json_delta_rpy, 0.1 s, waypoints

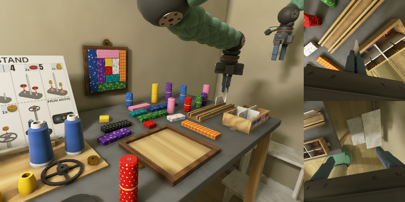R 546 -456 288, 0 0 -100, 0 -100 0, 110. L 618 -82 143, 0 0 -100, -83 -56 0, 3. Base. Camera 232 692 317, 72 -63 -29, -65 -76 5

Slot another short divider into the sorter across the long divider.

{"right": {"position": {"x": 0.0, "y": -0.5, "z": 0.0}, "rotation": {"roll": -0.1, "pitch": -0.1, "yaw": 0.0}}, "left": {"position": {"x": -18.9, "y": -2.1, "z": -0.4}, "rotation": {"roll": 0.1, "pitch": 0.1, "yaw": 13.4}, "grip": 0.00}, "base": {"forward": -0.7, "left": 0.0, "turn_left": 0.0}}
